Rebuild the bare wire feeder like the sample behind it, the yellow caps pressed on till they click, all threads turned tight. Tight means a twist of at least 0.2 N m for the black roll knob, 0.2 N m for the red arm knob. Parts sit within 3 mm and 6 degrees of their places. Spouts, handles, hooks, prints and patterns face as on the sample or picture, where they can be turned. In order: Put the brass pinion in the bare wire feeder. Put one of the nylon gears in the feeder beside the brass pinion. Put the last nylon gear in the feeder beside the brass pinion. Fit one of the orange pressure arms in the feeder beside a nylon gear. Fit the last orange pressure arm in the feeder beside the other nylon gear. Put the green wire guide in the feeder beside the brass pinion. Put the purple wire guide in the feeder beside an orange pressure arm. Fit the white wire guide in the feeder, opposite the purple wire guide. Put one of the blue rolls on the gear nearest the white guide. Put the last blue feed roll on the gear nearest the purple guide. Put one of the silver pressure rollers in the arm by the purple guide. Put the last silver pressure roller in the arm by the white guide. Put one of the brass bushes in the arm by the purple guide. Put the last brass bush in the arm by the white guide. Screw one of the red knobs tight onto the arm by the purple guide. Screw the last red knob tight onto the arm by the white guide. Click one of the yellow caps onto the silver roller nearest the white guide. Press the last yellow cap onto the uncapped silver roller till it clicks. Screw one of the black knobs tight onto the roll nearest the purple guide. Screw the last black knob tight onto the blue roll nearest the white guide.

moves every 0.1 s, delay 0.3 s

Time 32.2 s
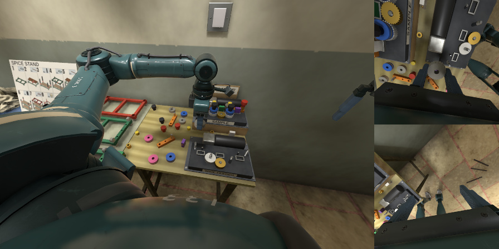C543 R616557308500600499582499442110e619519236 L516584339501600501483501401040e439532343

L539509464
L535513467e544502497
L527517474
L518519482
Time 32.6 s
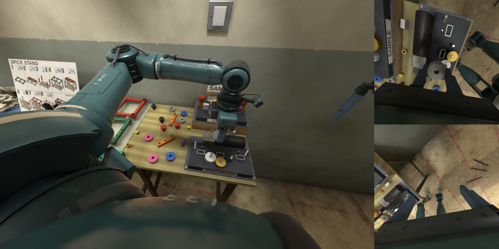C543 R616556308500600499582499442110e619520236 L533585324500600501483501401040e458531345

L509518491
L503514498
L500509500
L500506501
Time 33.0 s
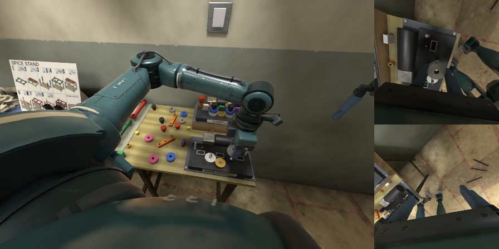C543 R616558308500600499582499442110e619520236 L543593314501600500483501401040e473534344

L500503500
hold
hold
hold
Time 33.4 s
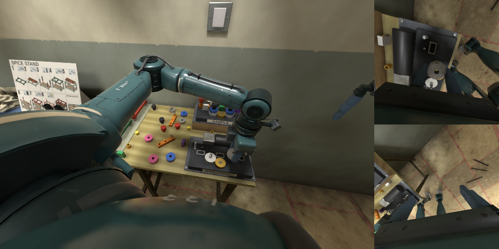C543 R616557308500600499582499442110e619520236 L543597314501600500483500401040e474537344

hold
L500504500
L499508500
L499510500
L500511500501500500500
L500514500
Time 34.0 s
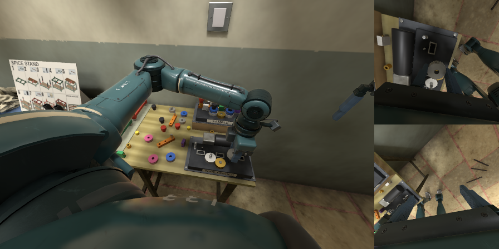C543 R616557308500600499582499442110e619520236 L543598314501600500483500401040e474537344

L500516500
L500517501
L500515500
L500512500
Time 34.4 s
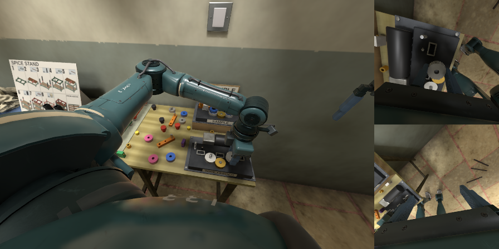C543 R616557308500600499582499442110e619520236 L543602314501600501483501401040e475540344

L500508500
hold
hold
L500501500500500500510
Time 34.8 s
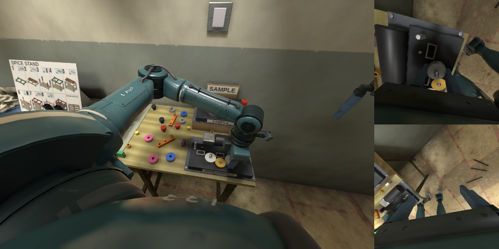C543 R616557308500600499582499442110e619520236 L543609314501600501483501401040e475543343

L500499500500500500505
L500493500
L500485500e499488501
L500479501500499500500
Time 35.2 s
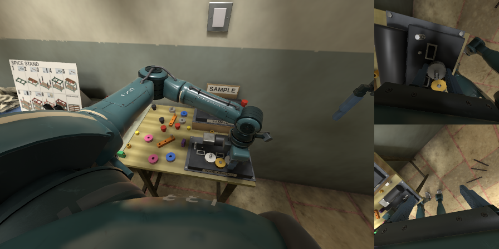C543 R616557308500600499582499442110e619520236 L543609314501600501483501401046e475544344

L497476502500498500500
L485475505500495500500
L471476510500492500500
L459480514500488500497
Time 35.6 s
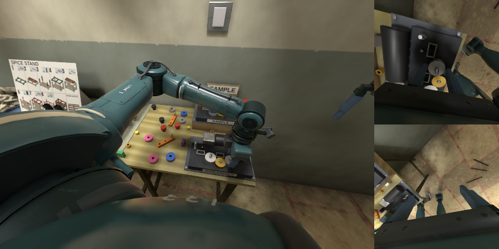C543 R616557308500600499582499442110e619520236 L543604314501600501484501401045e474540344

L453486516500486500500
L450491517500485501500
L450495517500485501497
L449498517500484501500e443497489
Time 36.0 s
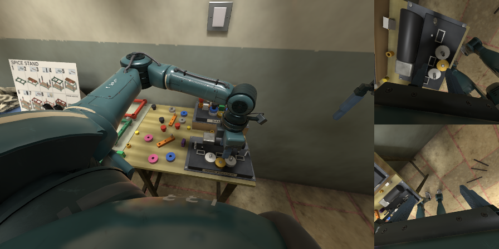C543 R616557308500600499582499442110e619520236 L532594318501600501495501400042e462535345

L449499517500484500497
L449501516499484500500
L449503516499484500500
L448506517500484501500
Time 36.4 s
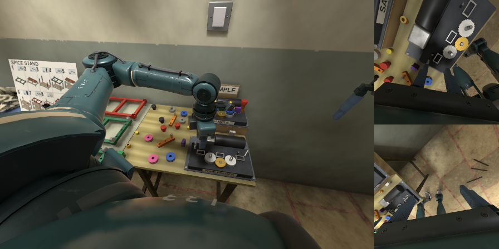C543 R616557308500600499582499442110e619520236 L511591325501600502517502402039e438534343

L449508517500485501500
L452512516500486501500
L457516514500488500497
L467518511500491500500
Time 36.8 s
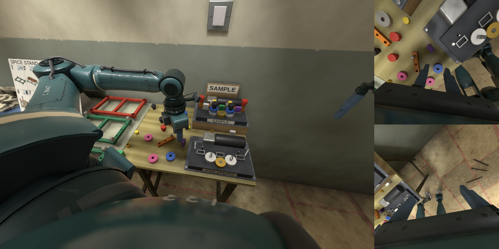C543 R616556308500600499582499442110e619520236 L490592332501600501540501408036e414536332

L476519507500494500500
L488517504
L496514502
L500510500
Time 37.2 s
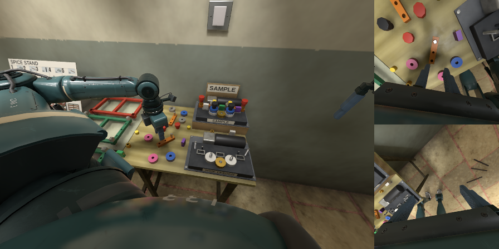C543 R616556308500600499582499442110e619520236 L472598338501600501555500417033e399539318

L500506500
L500503500
hold
hold
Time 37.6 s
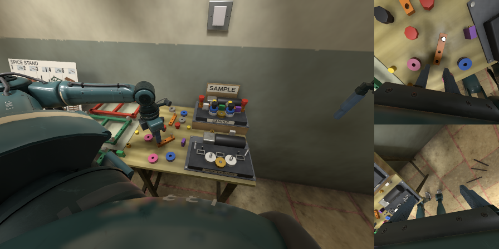C543 R616556308500600499582499442110e619520236 L469604339501600501557500418033e397539316

hold
L500508500
L500517500
L500522500500500501500
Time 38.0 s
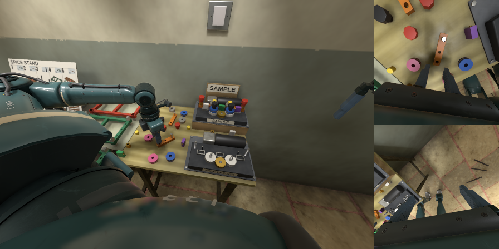C543 R616556308500600499582499442110e619520236 L469605339501600501557500418033e397539316

L500522500
L500517500
L500511500e502498502
L500506500e501497501
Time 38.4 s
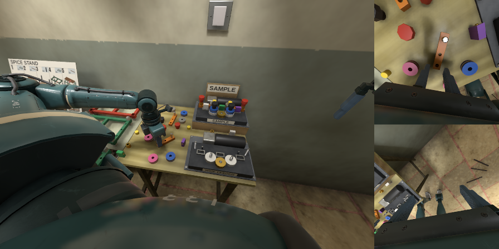C543 R616556308500600499582499442110e619520236 L469612339500600501557501418033e398540318

hold
hold
L500499500500500500482
hold
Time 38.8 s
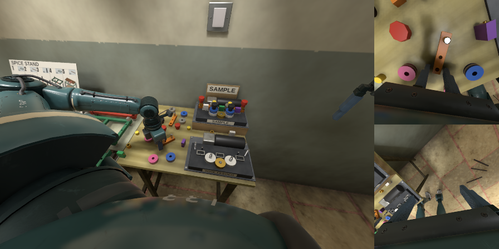C543 R616557308500600499582499442110e619520236 L469617339500600501557501418033e399541319

hold
hold
hold
L500500500500500500496
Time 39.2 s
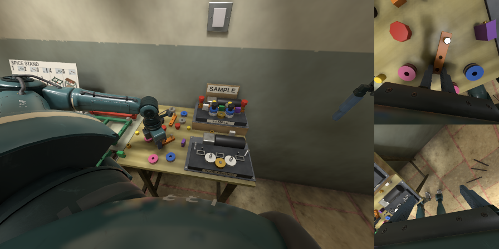C543 R616558308500600499582499442110e619520236 L469617339500600501557501418019e399541319

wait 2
L501491499500502500500
L502480499500504500500
L507470499500509499500
L514465498500514499500
L522464496500517500500
